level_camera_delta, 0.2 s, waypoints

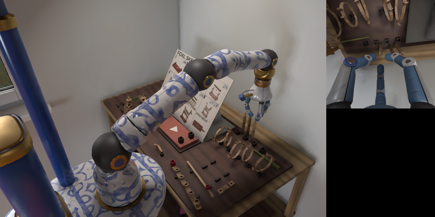R 350 667 876, 0 100 0, 11 0 99, 24, tips 0 -20 146, 17 10 147, -18 10 147. Base. Camera 833, -3 57 82, 100 6 0

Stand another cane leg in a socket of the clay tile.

R500517500500500499501t500501500i500500500m500500500
